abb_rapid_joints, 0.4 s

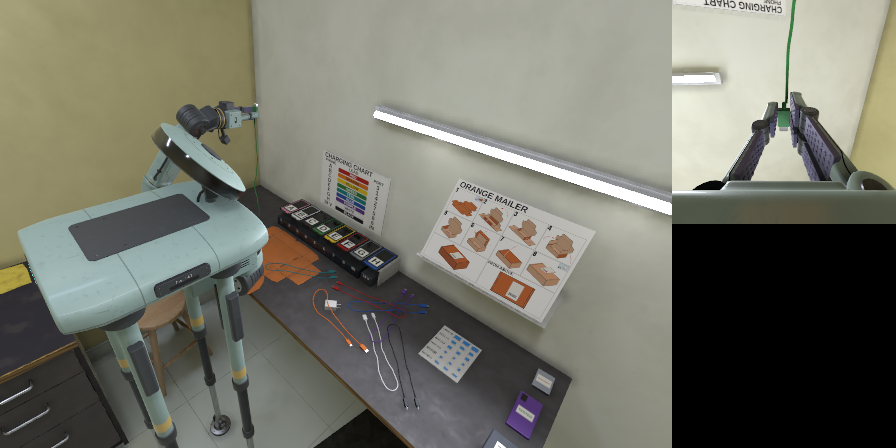R joints -115 106 12 106 -100 -79 -29, 463 252 1458, 96 24 -12, -24 97 1, 15. Torso joints 619. Base. Camera -204 -777 1808, 63 56 -55, 70 -71 8
MoveAbsJ [-114.6,106.4,11.9,105.9,-99.6,-78.8,-29.1], vmax, fine, tool0;
g_MoveTo 14.9;
Set_torso [618.8];
Set_base [0.0,0.0,0.0];

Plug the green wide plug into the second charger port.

MoveAbsJ [-115.6,104.5,12.2,103.2,-91.7,-83.4,-27.0], vmax, fine, tool0;
g_MoveTo 0.0;
Set_base [-0.2,-0.3,0.0];
